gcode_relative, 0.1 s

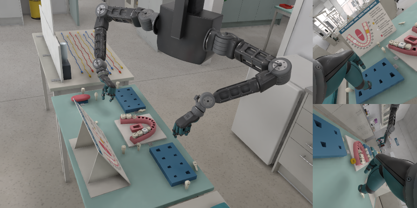R 347 -291 102, 50 18 -85, -4 98 18, 27, tips 15 18 124, 15 76 125, 7 44 74, -10 40 66. L 413 272 172, 0 0 -100, -87 49 0, 28, tips 15 -17 124, 15 -77 125, 6 -43 74, -10 -40 66. Base. Camera 1443 749 1082, -71 -44 -55, -58 81 9

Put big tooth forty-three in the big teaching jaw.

T1 G91 G1 X-7.5 Y-17.6 Z-0.7 A0.8 B-1.6 C3.1 S26.4
T2 G91 G1 X0.0 Y0.0 Z0.0 A0.0 B0.0 C0.0 S28.2
